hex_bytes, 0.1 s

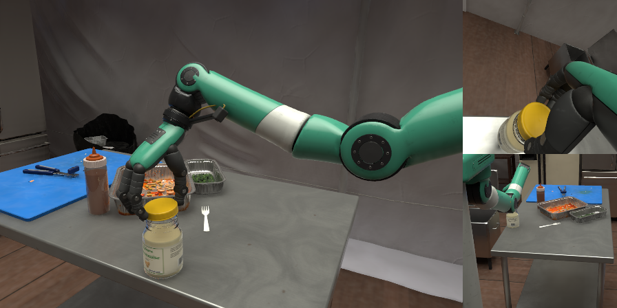R -144 294 629, 7 100 5, -80 8 -60, 63, tips 22 13 153, 30 97 154, 5 95 154. Camera 450, 1 28 96, 100 -2 0

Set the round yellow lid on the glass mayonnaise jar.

7FA80482F800800800997800800800800800800800800800
